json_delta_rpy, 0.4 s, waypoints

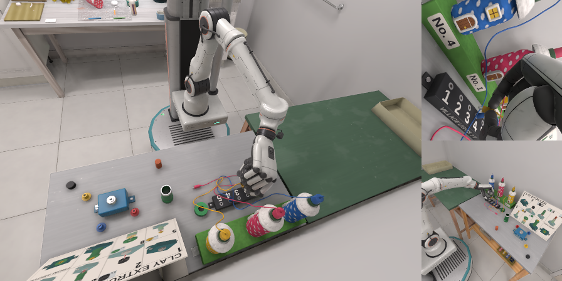R 694 -39 72, 13 -60 -79, 97 -8 23, 0, tips 25 53 155, 26 78 157, 9 64 89, -14 61 80, -31 59 73. Base. Camera 860 -307 698, -50 30 -81, 34 93 13

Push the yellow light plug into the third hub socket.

{"arm": {"position": {"x": 14.8, "y": -13.7, "z": 0.5}, "rotation": {"roll": -15.1, "pitch": 4.8, "yaw": 6.4}, "thumb": {"thumb_x": 0.9, "thumb_y": 7.3, "thumb_z": -3.3}, "index": {"index_x": 1.4, "index_y": -6.9, "index_z": -4.0}, "middle": {"middle_x": 0.0, "middle_y": -0.5, "middle_z": 0.3}, "ring": {"ring_x": -0.2, "ring_y": 0.4, "ring_z": -0.6}, "little": {"little_x": 0.9, "little_y": -0.3, "little_z": 0.6}}}
